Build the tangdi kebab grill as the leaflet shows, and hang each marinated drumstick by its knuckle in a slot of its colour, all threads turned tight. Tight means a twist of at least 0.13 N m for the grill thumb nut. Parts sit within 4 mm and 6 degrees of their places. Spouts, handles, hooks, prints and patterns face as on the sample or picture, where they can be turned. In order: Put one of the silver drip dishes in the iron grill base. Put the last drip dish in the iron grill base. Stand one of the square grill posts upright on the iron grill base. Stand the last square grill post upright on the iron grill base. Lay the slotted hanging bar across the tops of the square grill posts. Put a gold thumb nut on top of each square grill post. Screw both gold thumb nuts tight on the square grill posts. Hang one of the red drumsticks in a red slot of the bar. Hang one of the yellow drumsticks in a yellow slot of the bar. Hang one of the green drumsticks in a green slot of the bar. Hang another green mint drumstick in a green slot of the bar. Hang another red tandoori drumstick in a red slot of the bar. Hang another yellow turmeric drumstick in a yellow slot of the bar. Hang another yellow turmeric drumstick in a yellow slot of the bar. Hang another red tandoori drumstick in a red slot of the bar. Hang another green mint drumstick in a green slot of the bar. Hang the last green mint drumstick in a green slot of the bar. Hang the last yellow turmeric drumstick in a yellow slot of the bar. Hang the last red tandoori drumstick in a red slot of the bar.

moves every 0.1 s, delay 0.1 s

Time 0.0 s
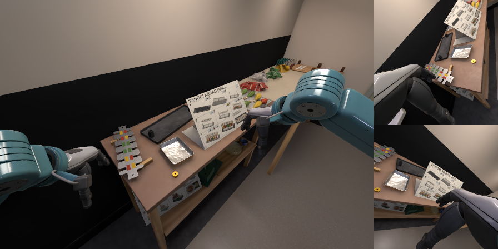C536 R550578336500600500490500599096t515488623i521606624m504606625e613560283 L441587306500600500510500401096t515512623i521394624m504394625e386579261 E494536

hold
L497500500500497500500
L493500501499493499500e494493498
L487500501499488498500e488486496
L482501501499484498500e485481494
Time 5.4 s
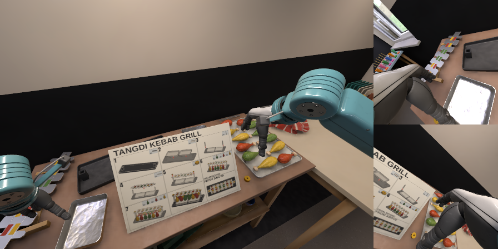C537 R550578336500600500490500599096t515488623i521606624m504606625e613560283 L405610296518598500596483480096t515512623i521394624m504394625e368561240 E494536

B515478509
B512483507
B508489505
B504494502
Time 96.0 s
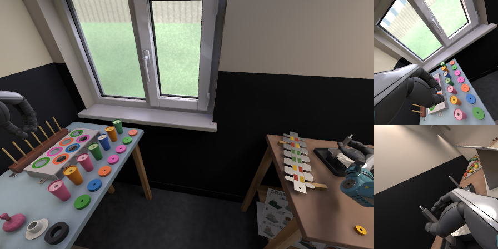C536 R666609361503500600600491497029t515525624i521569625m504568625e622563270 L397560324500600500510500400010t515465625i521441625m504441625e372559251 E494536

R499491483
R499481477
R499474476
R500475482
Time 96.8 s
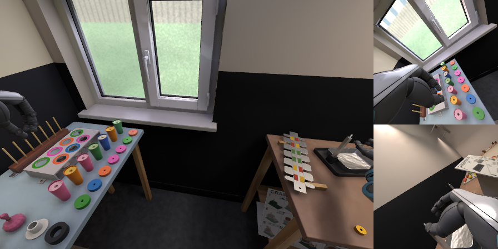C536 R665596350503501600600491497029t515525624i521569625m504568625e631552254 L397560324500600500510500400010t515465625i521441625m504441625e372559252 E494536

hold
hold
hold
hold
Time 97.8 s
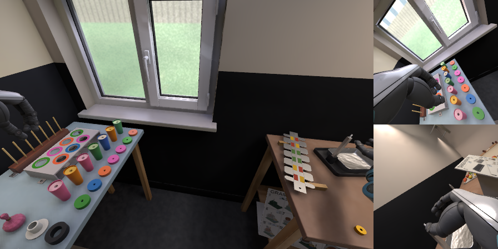C536 R665596350503500600600491497029t515525624i521569625m504568625e631552255 L397560324500600500510500400031t515476627i522428628m504432627e372559252 E494536

Lt500536496i502469497m502466499
Li501479496m502473497
hold
Lt500504499
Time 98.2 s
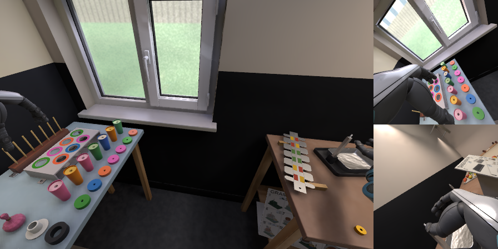C536 R665596350503500600600491497029t515525624i521569625m504568625e631552255 L397560324500600500510500400096t515510623i524395625m506396626e372559252 E494536

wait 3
Rt500498501i501503501m500501501
Rt500489502i501513502m500508501
Rt500476501i502526501m501521502
Rt500469499i502528499m502531500
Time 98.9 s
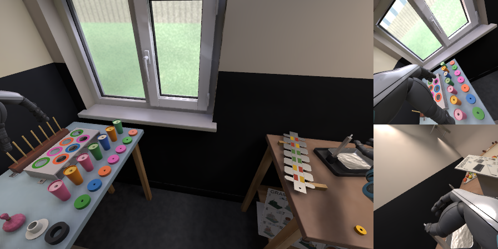C536 R665596350503500600600491497041t515519625i522577627m504573626e631552255 L397560324500600500510500400096t515512623i524394624m506393625e372559252 E494536

Rt500473497i502524497m502530499
hold
hold
hold
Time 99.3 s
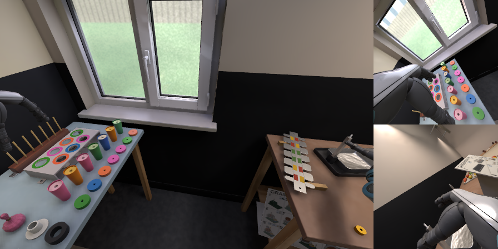C536 R665596350503500600600491497096t515489623i524605624m506605626e631552255 L397560324500600500510500400096t515512623i524394624m506393625e372559252 E494536

hold
hold
R496501500502502504500t500506502i500498501m500498500 L512505501500499500500t500494502i500505501m500502500e500497501
R491502500503504508500t500512502i500493501m500493500 L526510502500497500500t500487502i500510501m500507500e502499505
R487503501505507512500t500516501i500489501m500488500 L539515504500495500500t500483501i500514501m500512500e508503515
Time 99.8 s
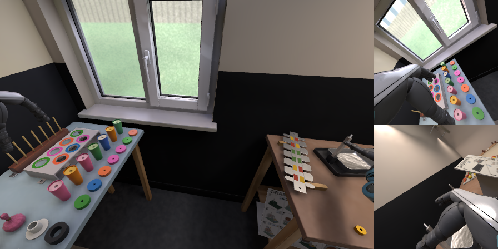C536 R664597350506498600600496494096t515493624i524603625m506604626e631552255 L402562324500600500512500401094t515507624i524400625m506396625e372559252 E494536

R485503502506508515500i500487500m500489500 L548518505500494500500i500512500m500512500e512503522
R483504502507509516500t500509500i500489500m500489500 L553520505500494500500t500490500i500511500m500512500e513500524
R482503502507509516500t500510500i500489500m500488500 L554520505500494500500t500494500i500511500m500512500e515495526
R482503502507509516500t500507500i500489500m500488500 L553521504500494500500t500493500i500505500m500512500e519495529
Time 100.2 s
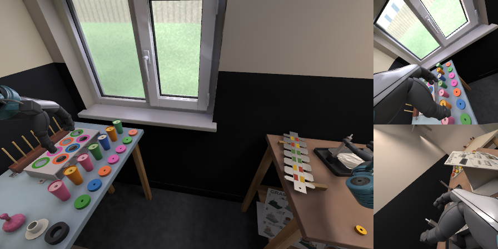C536 R658598351518493598597516483070t515506625i524589625m506591626e630553258 L420569326500600500519500402067t515493624i524413626m506409625e378558262 E494536

R482503502507509517500i500496500m500494500 L553521505500495499500i500504500m500505500e522493530
R482503502507509517500t500503500i500496500m500495500 L553521505500495499500t500496500i500503500m500505500e525490531
R483503502507509516500t500501500i500499500m500499500 L553520505500494500500i500502500m500501500e528486532
R483503502507509516500t500507499i500495499m500496499 L554520504500494500500t501494500i500504500m500504500e533483533
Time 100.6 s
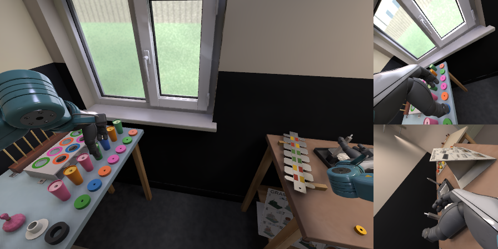C536 R651599351533489594587541474055t515512625i524582626m506582626e628553262 L442578328500600500527500404054t515487624i523419626m506418625e389554276 E494536

R483503502507509516500t500499500i500499500m500499500 L554520504500494499500t501500500i500501500m500501500e535482531
R484502502507509516500t500506499i500496500m500495499 L553521505500494499500t500496500i500503500m500503500e539481529
R486501502507509516500t500498500i500501500m501500500 L552521505500494500500t500502500i500499500m501500500e544482527
R487501503507509516500t500499500 L553520504500494500500m501500500e551485525
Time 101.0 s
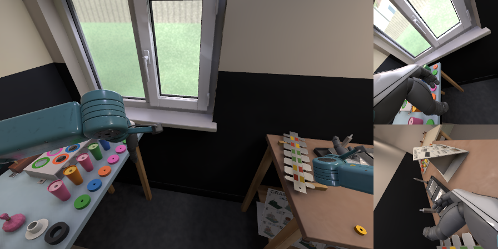C536 R645600352548489587571563469048t515516624i524578625m506579625e626553266 L464586330500600500536500407048t516484624i523422626m506421625e406547288 E494536

R488501503507509517500 L553520504500494500500m500499500e553491521
R489500502506510517500 L553520505501494499500e555501516
R490499502506510516500 L553520505501494499500e557509512
R492499502506509516500 L553521504500494499500e558513507
